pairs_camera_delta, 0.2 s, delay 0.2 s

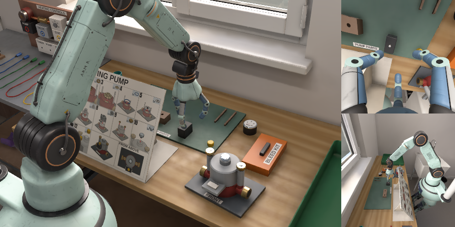R 59 12 1376, 7 81 59, 63 42 -65, 72, tips 0 -44 147, 38 22 146, -38 22 147. Base. Camera 936, -7 -80 -59

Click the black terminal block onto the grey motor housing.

position x=-23 y=+1 z=+40 rotation rx=-0.5 ry=-11.7 rz=-8.4 grip=-1 thumb thumb_x=+0 thumb_y=+0 thumb_z=+0 index index_x=+0 index_y=+0 index_z=+0 middle middle_x=+0 middle_y=+0 middle_z=+0 | base forward=+0 left=+0 turn_left=+0.0
